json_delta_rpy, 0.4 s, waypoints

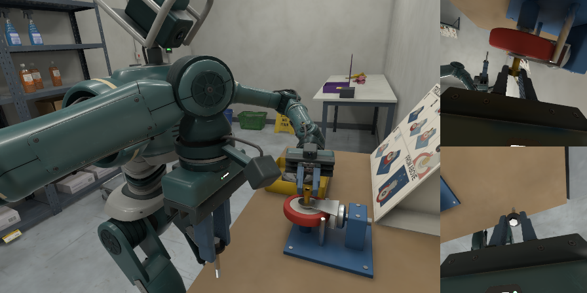R 352 -325 173, 0 0 -100, -13 -99 0, 25. L 427 -41 115, 13 -96 -23, 99 13 -2, 21. Base. Camera 500 -570 419, -44 83 -35, 89 44 -7

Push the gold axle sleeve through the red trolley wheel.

{"right": {"position": {"x": -0.4, "y": 0.2, "z": -0.1}, "rotation": {"roll": -0.1, "pitch": 0.0, "yaw": 0.2}, "grip": 0.00}, "left": {"position": {"x": 0.1, "y": 0.0, "z": -10.8}, "rotation": {"roll": 0.1, "pitch": -0.1, "yaw": -0.1}, "grip": 0.00}}
